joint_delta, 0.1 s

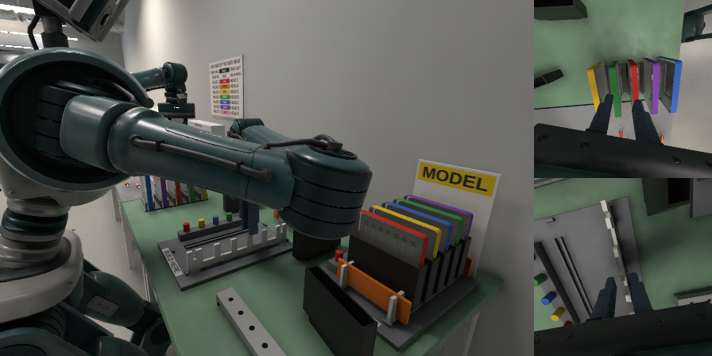R joints 73 51 -79 132 -100 95 79, 329 -167 80, 0 0 -100, 1 -100 0, 22. L joints 124 71 -103 133 -68 97 -46, 304 260 221, -1 0 -100, -95 31 1, 30. Torso joints 348. Base. Camera 54 -651 358, 53 80 -28, 84 -55 1

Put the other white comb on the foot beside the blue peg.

R519479511452524511414500 B500500500
